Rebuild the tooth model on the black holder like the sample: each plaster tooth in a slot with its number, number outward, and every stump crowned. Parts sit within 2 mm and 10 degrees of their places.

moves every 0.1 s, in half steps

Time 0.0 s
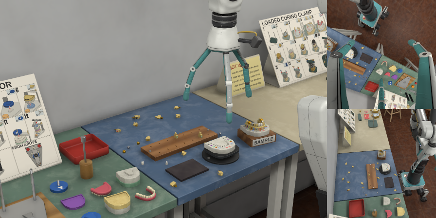C524 R535631558500600500419500442175t500404700i583548700m417548700e608562612

R501498498
R501500498
hold
Re499494502
Re499488502
Re500482500
Re500478500
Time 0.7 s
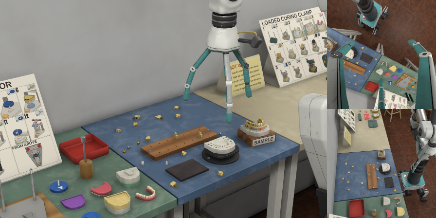C524 R536631558500600500419500442175t500404700i583548700m417548700e608560612

Re500474500
Re500470500
R501502498e498468499
Re498464499
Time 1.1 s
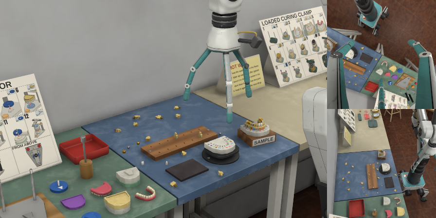C524 R536632558500600500419500442175t500404700i583548700m417548700e608556611

Re498462499
Re497458498
Re497456498
Re495456496
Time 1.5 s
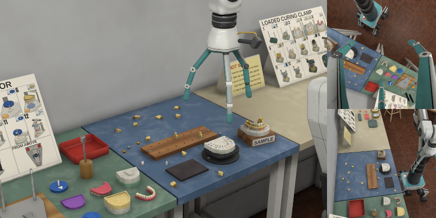C524 R536632558500600500419500442175t500404700i583548700m417548700e608549610

Re495456496
Re494456495
Re494456495
Re492458497
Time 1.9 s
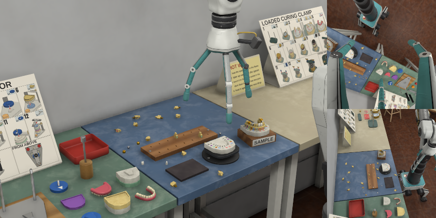C524 R536632558501600500419500442175t500404700i583548700m417548700e607541609

Re491460496
Re491460496
Re488460496
Re488458496
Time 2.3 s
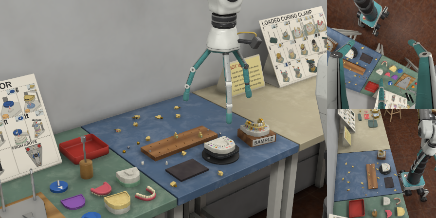C524 R535632558500600500419500442175t500404700i583548700m417548700e606535608

R502498497e488458496
Re486460495
Re485462496
R501498498e485462496
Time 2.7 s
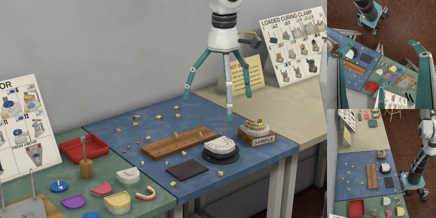C524 R536632558501600500419500442175t500404700i583548700m417548700e604528608

Re485464496
Re487468498
Re490474497
R501498498e491480498
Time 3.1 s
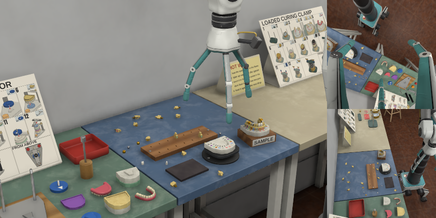C524 R535632558500600500419500442175t500404700i583548700m417548700e602522607

Re493486500
R501496498
hold
Re498494499
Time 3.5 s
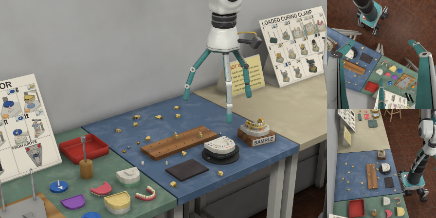C524 R535632558500600500419500442175t500404700i583548700m417548700e601521607

hold
hold
hold
hold
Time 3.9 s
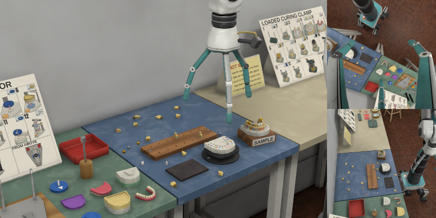C524 R535632558500600500419500442175t500404700i583548700m417548700e601520606

B500501500
B501507500
B503518500
B505532500
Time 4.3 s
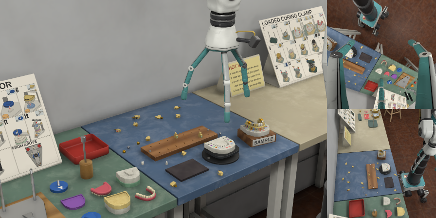C524 R533631557500600499419499442175t500404700i583548700m417548700e598520605

B507544500
B509554500
B510560500
B510562500
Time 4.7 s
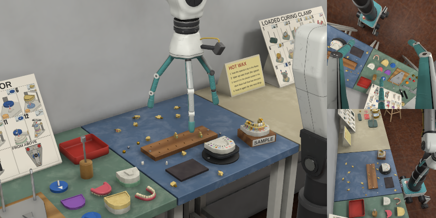C524 R509632545501600500419500442175t500404700i583548700m417548700e576521594

B510561500
B510558500
B509553500
B507545500
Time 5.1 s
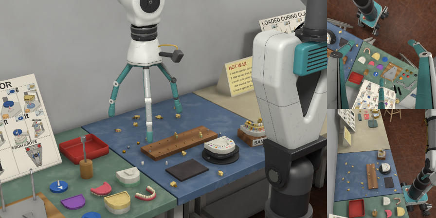C524 R486632534501600500419500442175t500404700i583548700m417548700e555520584

B506535500
B504522500
B502509500
hold
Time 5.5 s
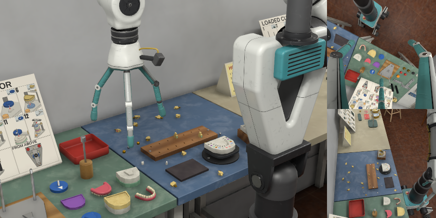C524 R479632531501600500419501442175t500404700i583548700m417548700e546519580

hold
hold
hold
hold
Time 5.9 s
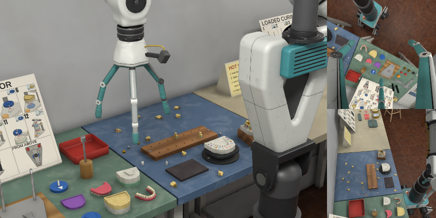C524 R481631532500600500419500442175t500404700i583548700m417548700e546519580

hold
hold
hold
hold
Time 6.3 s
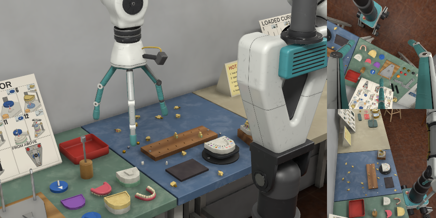C524 R480632531500600500419500442175t500404700i583548700m417548700e545520579

B500500500
R501490498e501490496
R501476498e504472491
R502458497e505454486
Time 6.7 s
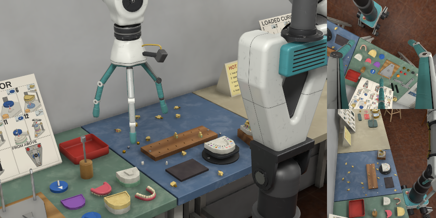C524 R480629531500600500419500442175t500404700i583548700m417548700e545518579

R502442497e508440486
R502432497e510434487
R501432498e508436489
R501438498e506440492
